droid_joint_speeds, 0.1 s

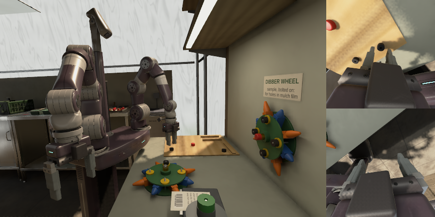R joints 52 -19 41 108 0 49 -52, 229 -401 147, 1 0 -100, 0 -100 0, 94. L joints 1 -4 30 135 0 20 -28, 271 191 57, 0 0 -100, -46 -89 0, 35. Torso joints 613. Base. Camera 634 -662 403, -43 89 -15, 90 43 -4

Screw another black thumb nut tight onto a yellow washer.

[0.00, 0.00, 0.00, 0.00, 0.00, 0.00, 0.00, 0.00, 0.00, 0.00, 0.00, 0.00, 0.00, 0.00, 0.00, 0.62, 0.000, 0.000, 0.000, 0.00]
